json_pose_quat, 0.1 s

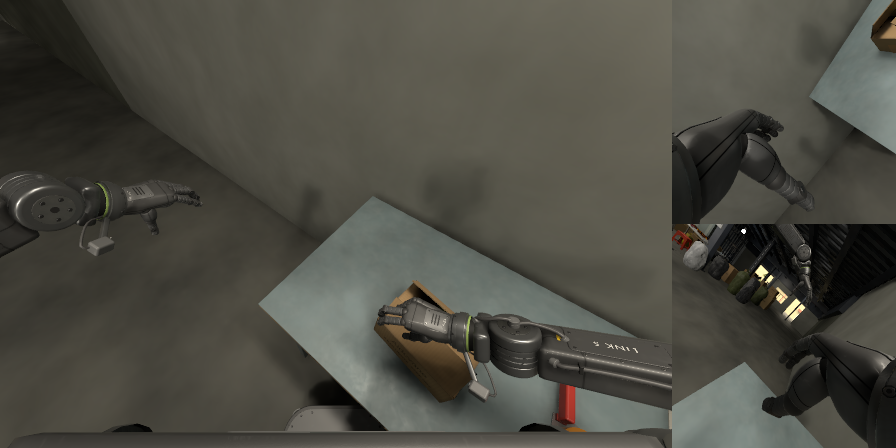R 295 -121 306, 20 40 -90, 39 81 44, 50, tips 13 9 105, 20 71 105, 5 71 105, -8 34 56, -18 33 50. L 483 339 440, 30 8 -95, -69 71 -16, 81, tips 13 11 103, 18 -89 104, 3 -90 105, -11 -90 103, -23 -88 86. Base. Head 0 50. Camera 129 0 836, 64 0 -77, 0 -100 0
{"right": {"position": [0.295, -0.121, 0.306], "rotation": [0.055, 0.216, 0.949, 0.222], "gripper": 0.050, "thumb": [0.013, 0.009, 0.105], "index": [0.020, 0.071, 0.105], "middle": [0.005, 0.071, 0.105], "ring": [-0.008, 0.034, 0.056], "little": [-0.018, 0.033, 0.050]}, "left": {"position": [0.483, 0.339, 0.440], "rotation": [0.156, -0.381, 0.911, -0.020], "gripper": 0.081, "thumb": [0.013, 0.011, 0.103], "index": [0.018, -0.089, 0.104], "middle": [0.003, -0.090, 0.105], "ring": [-0.011, -0.090, 0.103], "little": [-0.023, -0.088, 0.086]}, "base": [0.000, 0.000, 0.000], "head": [-0.001, 0.871]}

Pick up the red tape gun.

{"right": {"position": [0.260, -0.177, 0.289], "rotation": [0.034, 0.150, 0.966, 0.206], "gripper": 0.049, "thumb": [0.013, 0.008, 0.105], "ring": [-0.009, 0.034, 0.056], "little": [-0.018, 0.032, 0.050]}, "left": {"index": [0.017, -0.089, 0.104], "middle": [0.004, -0.089, 0.105], "ring": [-0.011, -0.089, 0.102]}}
